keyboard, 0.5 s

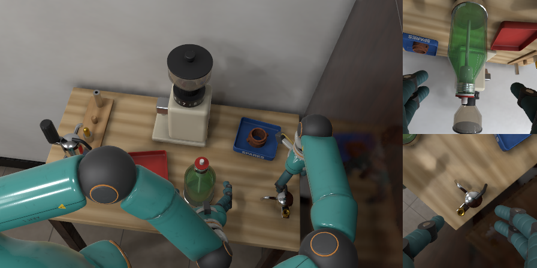R 278 967 468, 1 100 -1, 73 0 68, 67, tips 0 -43 146, 12 41 147, -12 41 147. L 41 949 419, -8 54 84, -99 0 -10, 110, tips 0 64 145, 12 -63 147, -12 -63 147. Base. Camera 1142, 4 85 53, 100 -4 0

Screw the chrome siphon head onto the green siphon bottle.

R> d1 f56 w1 L> d1 f50 s2 e1
